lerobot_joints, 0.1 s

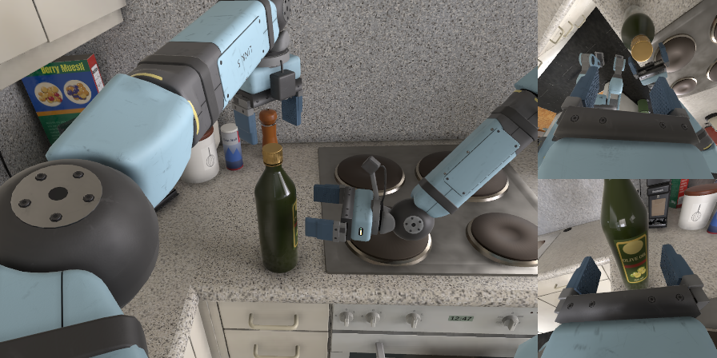R joints -63 131 26 120 121 52 155, 594 -256 152, 82 58 0, 58 -82 0, 94. L joints 109 -17 -93 43 -71 98 -121, 633 -190 344, 0 0 -100, -4 -100 0, 80. Torso joints 329. Camera 206 157 613, 65 -51 -56, -65 -76 -7
{"right_j1.pos": -63.0, "right_j2.pos": 130.8, "right_j3.pos": 26.2, "right_j4.pos": 120.1, "right_j5.pos": 121.2, "right_j6.pos": 51.6, "right_j7.pos": 155.1, "right_grip.pos": 100, "left_j1.pos": 109.4, "left_j2.pos": -16.8, "left_j3.pos": -92.8, "left_j4.pos": 43.0, "left_j5.pos": -71.1, "left_j6.pos": 97.8, "left_j7.pos": -121.5, "left_grip.pos": 85, "t1.pos": 328.6}

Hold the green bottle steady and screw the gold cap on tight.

{"right_j1.pos": -62.9, "right_j2.pos": 130.3, "right_j3.pos": 25.9, "right_j4.pos": 120.4, "right_j5.pos": 120.8, "right_j6.pos": 51.6, "right_j7.pos": 155.0, "right_grip.pos": 100, "left_j1.pos": 109.7, "left_j2.pos": -16.1, "left_j3.pos": -92.6, "left_j4.pos": 44.2, "left_j5.pos": -71.0, "left_j6.pos": 97.8, "left_j7.pos": -120.9, "left_grip.pos": 85, "t1.pos": 328.6}
